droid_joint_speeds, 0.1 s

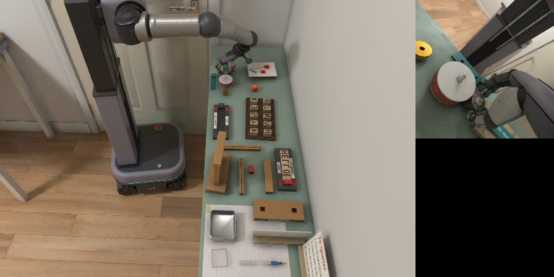R joints 96 8 40 62 -29 -80 -144, 452 -46 34, -1 0 -100, -99 14 1, 36, tips 13 14 105, 20 63 105, 5 63 105, -8 34 55. Torso joints 802. Base. Camera 234 -1249 1075, 7 61 -79, 99 -11 0

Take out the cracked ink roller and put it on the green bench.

[0.00, 0.00, 0.00, 0.00, 0.00, 0.00, 0.00, 0.65, -0.001, 0.011, 0.000, 0.000, -0.014, 0.000, 0.000, -0.014, 0.000, 0.000, 0.000, 0.000, 0.000, 0.000, 0.000, 0.00]
